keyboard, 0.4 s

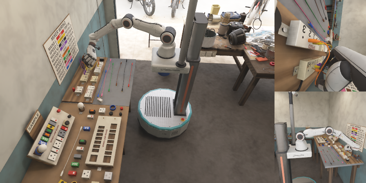R -498 1063 1404, -65 60 -46, 58 0 -81, 0, tips 25 60 154, 25 85 155, 9 64 89, -14 61 79, -31 59 72. Base. Camera 1132, 0 71 71, 100 0 0

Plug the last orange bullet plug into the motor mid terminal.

> a3 f6 s6
